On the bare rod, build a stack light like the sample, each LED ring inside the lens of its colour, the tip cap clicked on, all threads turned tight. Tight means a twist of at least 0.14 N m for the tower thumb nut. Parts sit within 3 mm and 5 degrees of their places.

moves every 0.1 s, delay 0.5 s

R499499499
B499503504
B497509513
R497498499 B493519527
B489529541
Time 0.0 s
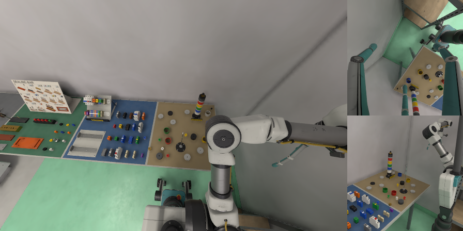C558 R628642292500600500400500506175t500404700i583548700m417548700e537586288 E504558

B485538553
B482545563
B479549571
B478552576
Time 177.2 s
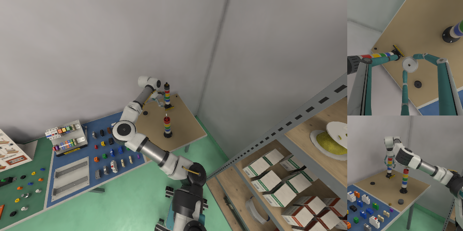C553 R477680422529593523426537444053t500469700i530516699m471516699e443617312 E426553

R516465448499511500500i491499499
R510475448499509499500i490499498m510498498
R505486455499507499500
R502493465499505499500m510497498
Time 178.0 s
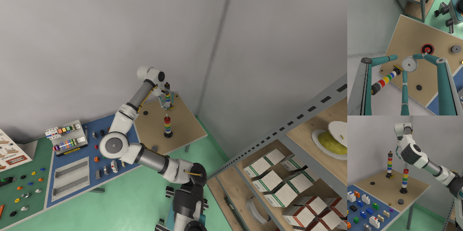C553 R491652388535593513412538470052t500469700i529516700m471516700e442607293 E426553

hold
Ri488499498m512498497
Rm513498497
hold
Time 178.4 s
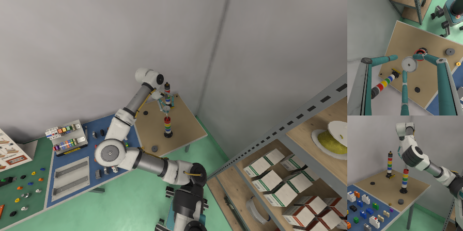C553 R491652384536593512412538471052t500469700i529516700m471516700e441608289 E426553

Ri487499498
hold
Rm513498498
R501499497m514499498
R501499491501500501500i486498498e500499496
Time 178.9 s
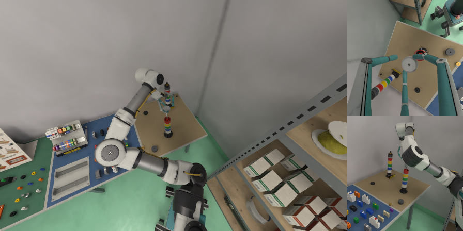C553 R491652385536593511412538471052t500469700i529516700m471516699e441608290 E426553

R502499484i486498497e499499488
R502499478m514498497e499498483
R503500476i485498497e497502485
R502502483m515497497e497503490
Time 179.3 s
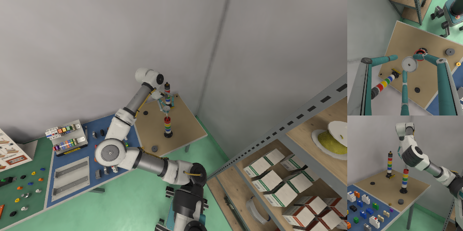C553 R491652384536593511412538471052t500469700i529516700m471516700e441608290 E426553

R502504491
R501505497i485498497
R501506499
Ri484498497m516497497
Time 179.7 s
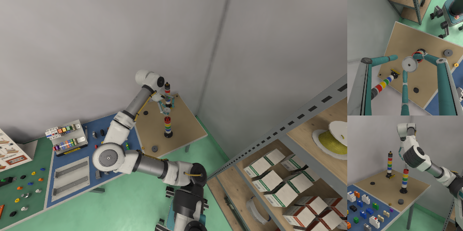C553 R492652379535593512412537471052t500469700i529516700m471517700e441607283 E426553

hold
hold
Ri484498496m516497496
Ri483498496m517497496
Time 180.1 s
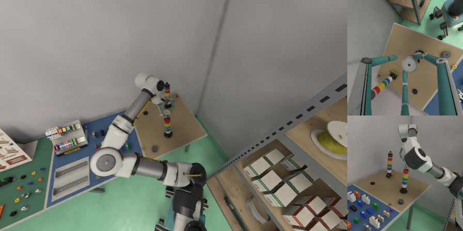C553 R492654377535593512412537471052t500469700i529516700m471516700e440609282 E426553

R501500498
R501508498m517497496
R501518498
R501530499
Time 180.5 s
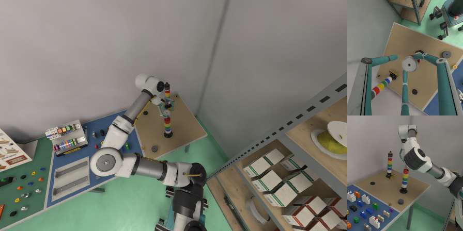C553 R492655377535593512412537471052t500469700i529516700m471516700e440609282 E426553

R501535499i482497496m518496496
R501532499e493515502
R501524498e496509502
R501516498
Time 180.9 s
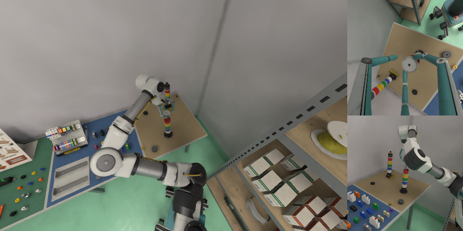C553 R492658377535593512412537471052t500469700i529516699m471516700e439610282 E426553

R501510498m519496496
R501506499i481497496
hold
Ri481497496
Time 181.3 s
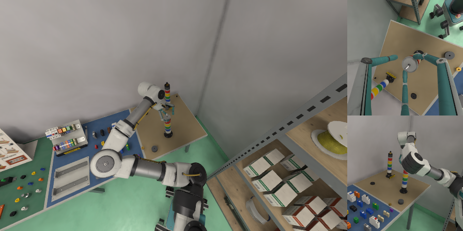C553 R492669377535593512412537471052t500469700i529516700m471516699e437615281 E426553

hold
Rm520496496
hold
Rt500497500i483499496m517498496
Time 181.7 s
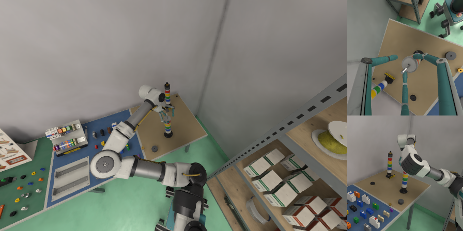C553 R492672377535593512412537471052t500469700i529516699m471516699e436616281 E426553

R501499499t500491500i488502497m512501497
R501498499i490503497m510502497
Ri491503498m509502498
R501496498i492503499m508502498
R501486498i493502499m507502499
R500473498i495502499m506502499
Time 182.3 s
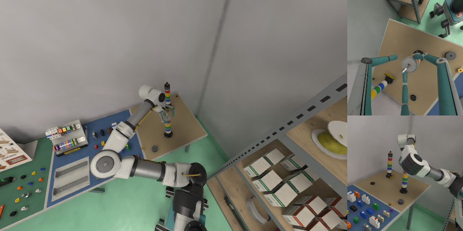C553 R492672377535593512412537471053t500467700i529516699m471516699e436616281 E426553

R500455498i496502499m505502499
R500443498i497502499m504501499e512477507
R499436497499500502500i498502500m502501500e517470510
R498437496497500504500i499501500m501501500e520467512
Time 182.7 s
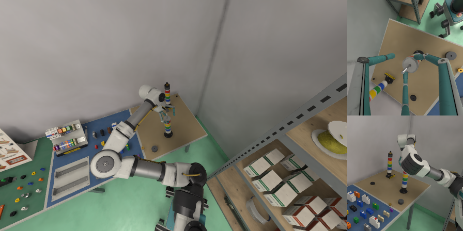C553 R492671377535593512412537471060t500460700i529519699m471519699e436616281 E426553

R492450492496500505500m500501500
R485467488495500506500i500499500m499500500
R475491481494499507500i501499500m498500500
R467511475493499509500i502499500m498500500
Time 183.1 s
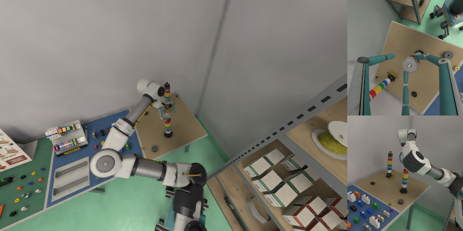C553 R492657377535593512412537471062t500460700i530521699m471520699e440608282 E426553

R464529473491499511500i504499501m497500501
R464540473489499512500m497500501e494509491
R469548475489499512500i503500500m497499500e495508495
R473553477489499512500
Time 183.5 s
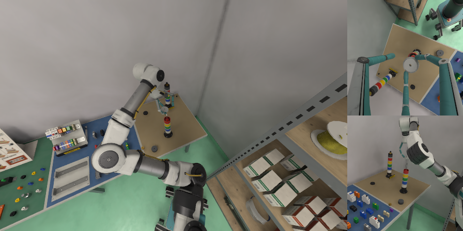C553 R487641374530595508410530470064t500460700i530521699m469521699e444601283 E426553

R479557480491499511500i501500500m499500500
R483561484492499510500
R488563486493499508500
R492564487494499506500e488523506
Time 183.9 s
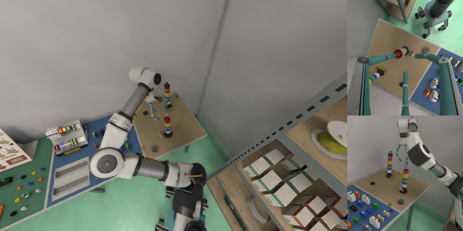C553 R475651365518598497407516466067t500460700i534520700m466521700e443604278 E426553

R494564485495499505500e489522504
R495563482496500504500
R496561476497500504500
R496559471
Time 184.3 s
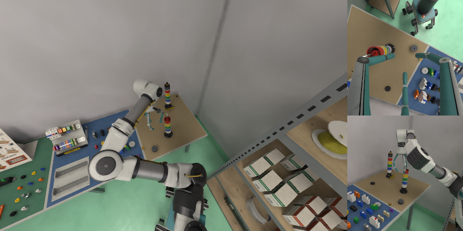C553 R466672358505599486407500464069t500460700i536520700m464521700e439610278 E426553

R497556468499500502500
R498552469499500502500e490528482
R500542477e493521489
R500531486
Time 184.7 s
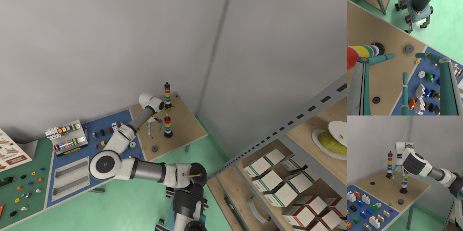C553 R462697351499598480407491463069t500460700i535520700m464521700e435618278 E426553

R500518493
hold
hold
hold
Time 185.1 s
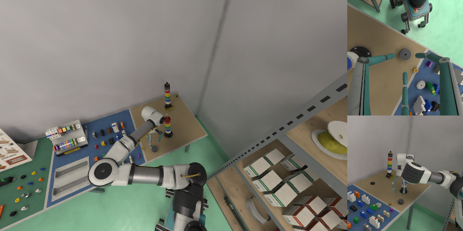C553 R461714342497598478408489463069t500460700i536520700m464521700e432628271 E426553

hold
hold
hold
R501505500500499500500
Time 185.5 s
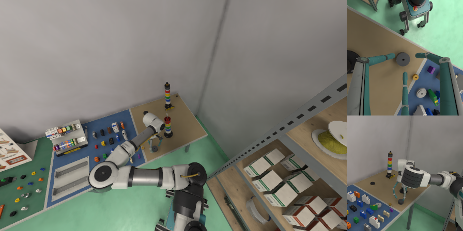C553 R461721340497597478408489463069t500460700i536520700m464521700e431630271 E426553

R501512500
R501519500
R501520499
R501518499
R501515499
R500509499
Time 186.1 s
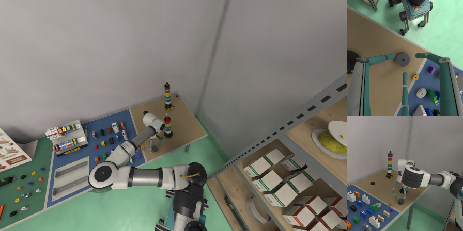C553 R461723340497597478408489463069t500460700i536520700m464521700e431631272 E426553

hold
hold
hold
Rt500503500i497499500m502499500
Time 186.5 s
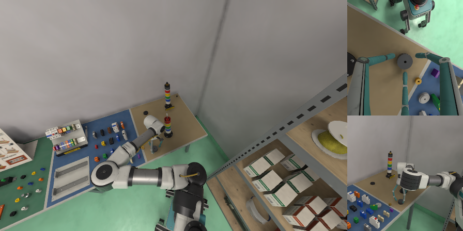C553 R462729340497597478408489462069t500460700i536520700m464521700e430636273 E426553

Rt500509500i493496500m507496500
Rt500512500i489494500m510494500
Rt500505500i490494500m510494500
Rt500505500i495497500m505497500
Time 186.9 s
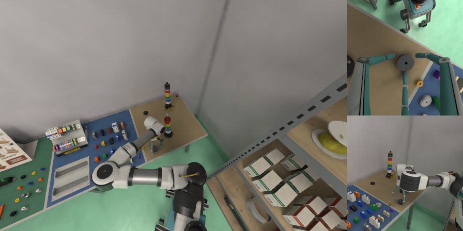C553 R461731340497597478408489462069t500460700i535520700m464521700e430637273 E426553

Rt500502499i498499499m502499499
Rt500507499i493496498m507497498
Rt500510497i487493496m513493496
R501497499t500511497i485491496m515491496
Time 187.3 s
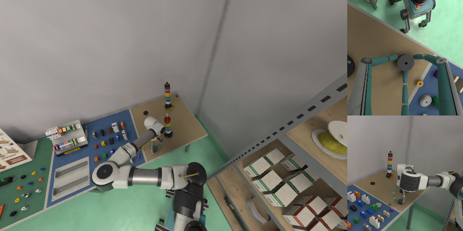C553 R461731340497597478408489462048t500470700i526515700m473515700e430637273 E426553

R501489499
R500478501
R498465507i485492496
R496456513e506475509
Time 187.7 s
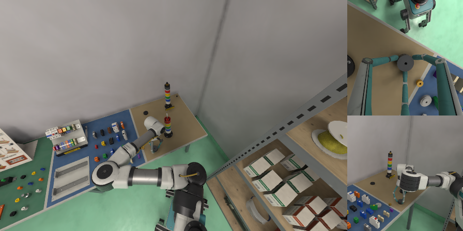C553 R461731340497597478408489462045t500472699i525515699m474515699e430637273 E426553

R494448521e508471516
R493444525e509470519
R493442528e509472522
R494442528e511472523
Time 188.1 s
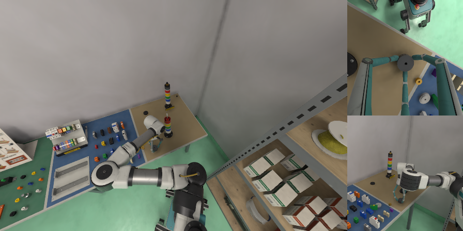C553 R461725341497597478408489462044t500472699i525514699m475515699e431633272 E426553

R497441529e512473526
R500441528e513474526
R505441528e515474529
R510442527e521466528
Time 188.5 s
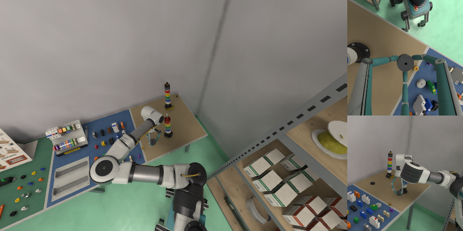C553 R459707349497597478408489462044t500472699i525515699m475515699e433623277 E426553

R516443526e528458527
R521443526e530460529
R527445524500500500500e534460528
R531449523e537462528
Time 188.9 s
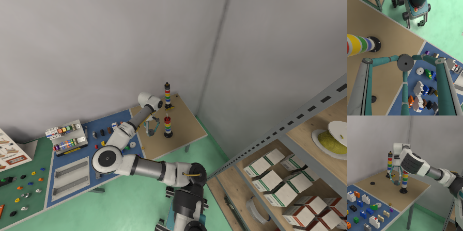C553 R458687359497597478408489462044t500472699i525515699m475515699e438613285 E426553

R537455520i485493496m515493496e537465525
R542462517
R537472512
R528481508
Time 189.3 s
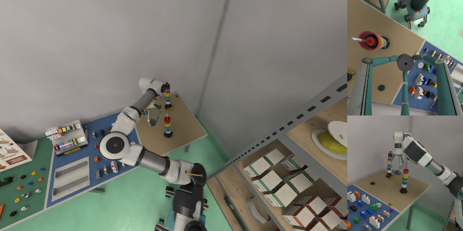C553 R464667369497597478408489463044t500472699i525515699m475515699e448599294 E426553

R515490503
R507495500
hold
R501498498
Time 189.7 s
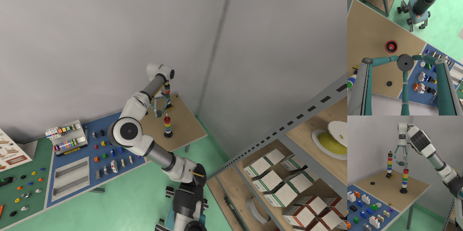C553 R477654376497597478408488463044t500473699i525515699m475515699e459588301 E426553

hold
hold
hold
R508499497501500500500
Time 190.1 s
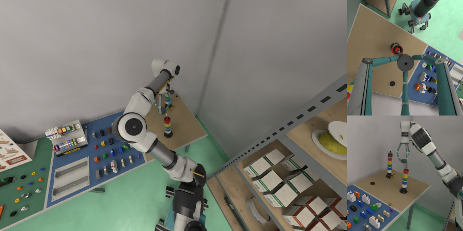C553 R481652377497597478408489463044t500473699i525515699m475515699e461587302 E426553

R515500496
R522501495502500501500
R522502495
R516503496
R508504497501500500500
R503505498
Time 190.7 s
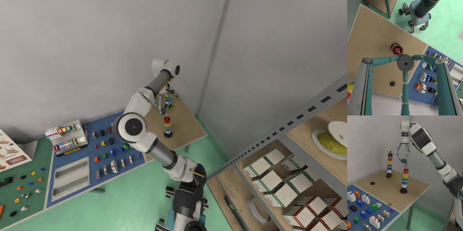C553 R483652376497598478408489462044t500473699i525515699m475515699e462587302 E426553

R501508498e500502504
R501517498e498504505
R501527499
R500532498
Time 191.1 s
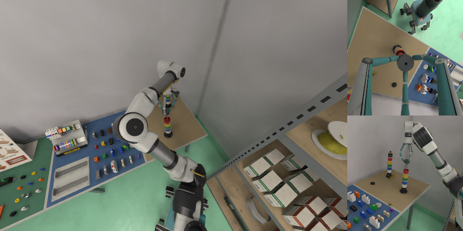C553 R488653376496598480408488462044t500473699i525515699m475515699e463585302 E426553

R500529499
R501521498
R501513498
R501507498
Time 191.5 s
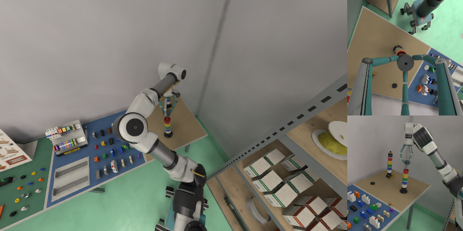C553 R489657375496598480408489462044t500473699i525515699m475515699e462586302 E426553

hold
hold
hold
R501498499t500507499i488495497m511494497
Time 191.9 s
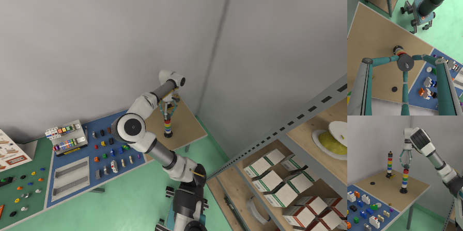C553 R489667375496598480408489462044t500473699i525515699m475515699e459589303 E426553

R501497499t500502499i496498499m504498499
Rt500499500i501500500m499500500
R501496498t500499500i501501500m499501500
R501487498t500498500i501501500m499501500
R501474498t500498500i502501500m498501500e508493501
R501460499t500494500i505503500m496503500e512489500
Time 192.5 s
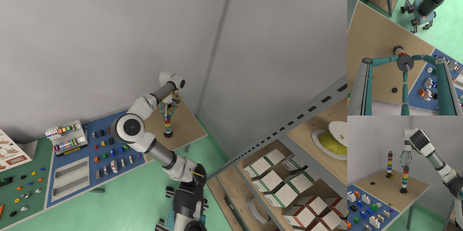C553 R489669375496598480408489462045t500472699i525515699m474515699e459589303 E426553

R500455499t500492500i507503500m494503500
R500462500
R497475502t500497501
R491493509500499500500t500499501
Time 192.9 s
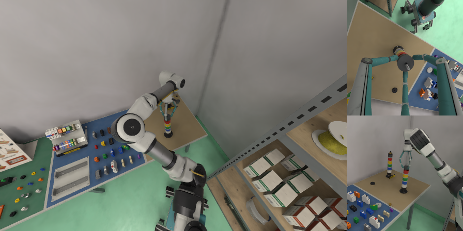C553 R489666375496598480408489462049t500470699i526516699m473516699e460588302 E426553

R483507517501498500500
R474521527502498500500
R467530533502497500500e490522528
R464535537503497500500e490524530
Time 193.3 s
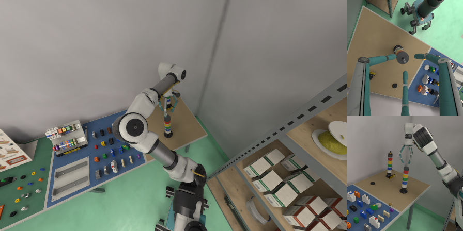C553 R488653376496598480408489462063t500462699i533519699m467519699e463585301 E426553

R463536538504496500500e491525530
R463537538504496500500
R463537537505495501500
R463537537505495501500
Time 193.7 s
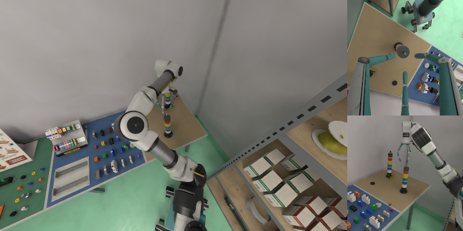C553 R482656383497598481409490460064t500461700i533519699m467520699e461590307 E426553

R464537537506495501500
R464537536505495500500
R463539535505495500500
R464540534505495501500
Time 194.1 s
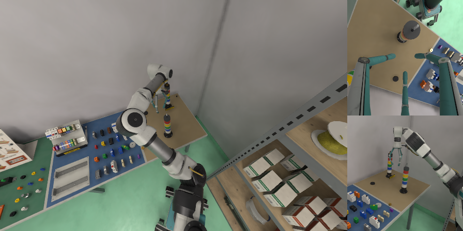C553 R469669397499599484411492456064t500461700i533519699m467520699e457599316 E426553

R465541533506495501500
R466543531505495501500
R466546528505495501500
R467548527504496501500
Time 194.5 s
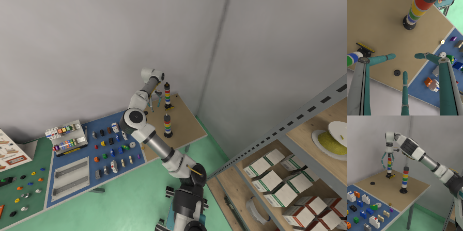C553 R456683410500599489414495450064t500461700i533519699m467520699e455610325 E426553

R467548525504496501500
R470548524504497501500
R474547520503497501500
R483540513
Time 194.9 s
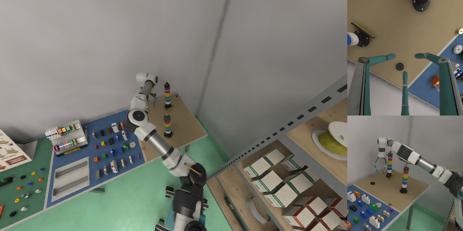C553 R442700424501600495418498443064t500461700i533519699m467520699e455623334 E426553

R491530507502499501500
R497516501
hold
hold
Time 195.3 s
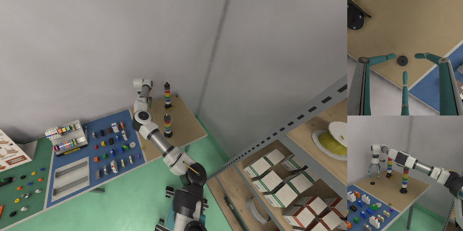C553 R431718433501600499420500440064t500461700i533519699m467520699e458638344 E426553

hold
hold
hold
hold
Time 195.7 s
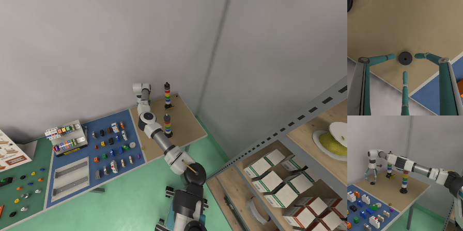C553 R428726435500600500420500439064t500461700i533519699m467520699e460644347 E426553

hold
hold
R502498496
hold
R502498496
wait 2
R503505497
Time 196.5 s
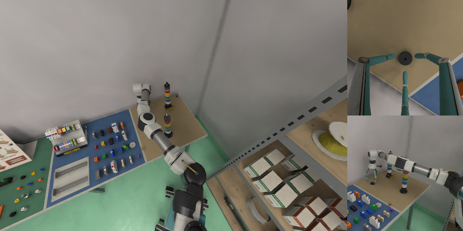C553 R428726435500600500421500439064t500461700i533519699m467520699e460644346 E426553

R503512496
R503517496499500500500
R502515497
R502509498
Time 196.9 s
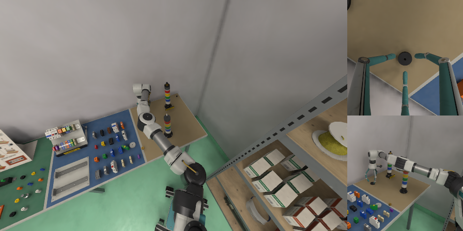C553 R428726435500600500421500439064t500461700i533519699m467520699e459644346 E426553

hold
hold
hold
hold
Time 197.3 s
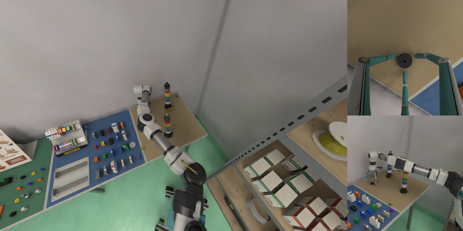C553 R429732434500600499421500439064t500461700i533519699m467520699e460647346 E426553

Rt500503500i498499500m502499500
Rt500509500i493496500m507496500
Rt500512500i490494500m510494500
Rt500504499i495497499m504497499
Rt500508498i490494498m510494498
Rt500512497i486492496m515492496
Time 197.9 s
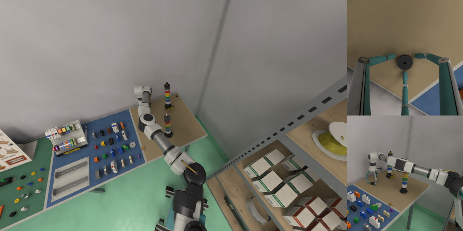C553 R429732434500600499421500439062t500463700i532519699m468519699e460648347 E426553

R502496497
R502487496t500510498i486492497m513492497
R504475495
R511462487e493473489
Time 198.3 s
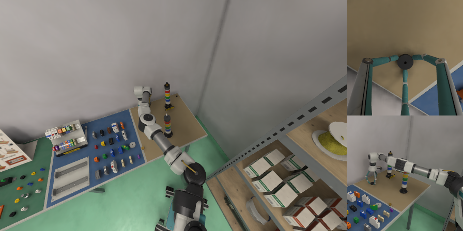C553 R429732434500600499421500439046t500471699i525515699m474515699e460648347 E426553

R519453478i487492496m514492496e485461476
R526448470e482454468
R529446467e486455467
R530447466
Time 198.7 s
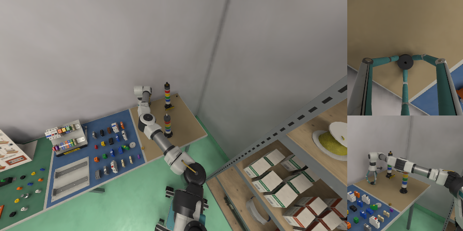C553 R429729434500600499421500439044t500473699i524515699m475514699e459645346 E426553

R530447466500499499500
R529447466
R528447466
R529447466
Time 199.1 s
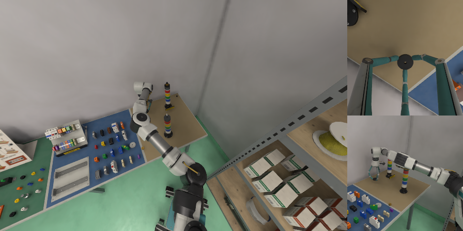C553 R437711425499600500421499439043t500473699i524514699m475514699e452629334 E426553

R530448466
R531449465e507468473
R532451464
R533453462
